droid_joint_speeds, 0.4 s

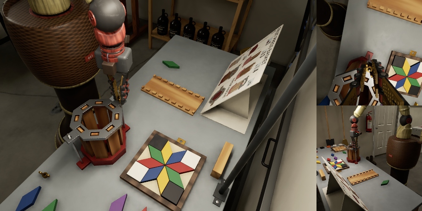R joints 20 18 33 93 1 36 51, 546 -188 195, -1 1 -100, 95 32 0, 15. Torso joints 356. Base. Camera 908 -549 719, -33 57 -75, 84 53 3

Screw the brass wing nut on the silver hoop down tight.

[0.01, 0.00, 0.00, 0.00, 0.02, 0.00, -0.02, 0.79, 0.000, 0.000, 0.000, 0.000]
